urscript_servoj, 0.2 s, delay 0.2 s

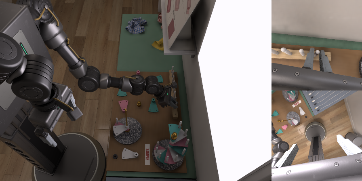R joints 154 14 -125 127 -40 41 -158, 368 -118 575, 0 0 -100, 0 -100 0, 110. L joints 22 -5 21 67 2 -45 -18, 667 349 79, 66 9 -75, 13 -99 0, 16. Torso joints 921. Base. Camera 651 -323 1140, -17 54 -82, 96 29 -1
servoj([2.6963, 0.2464, -2.1780, 2.2173, -0.6913, 0.7202, -2.7520]) # right
rq_move(0) # right
servoj([0.3771, -0.0821, 0.3717, 1.1743, 0.0434, -0.7876, -0.3092]) # left
rq_move(218) # left
set_torso([0.921])
set_base([0.000, 0.000, 0.0000])

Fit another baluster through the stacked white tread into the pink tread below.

servoj([0.3764, -0.0826, 0.3701, 1.1853, 0.0449, -0.7977, -0.3097]) # left
rq_move(254) # left
set_base([0.000, 0.000, 0.0004])
